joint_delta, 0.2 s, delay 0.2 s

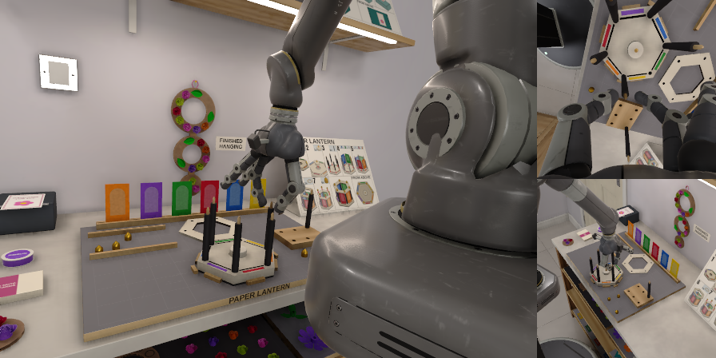R joints 39 13 16 131 -15 39 -29, 430 -158 155, 5 0 -100, 100 -1 5, 26, tips 0 -25 176, 30 120 161, 0 24 178, -30 119 162. Torso joints 768. Base. Camera 38 386 351, 58 -78 -21, -78 -61 10

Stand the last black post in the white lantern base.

R534487487455500569417502t500499500i500504496m500501500r500505496 B500500500
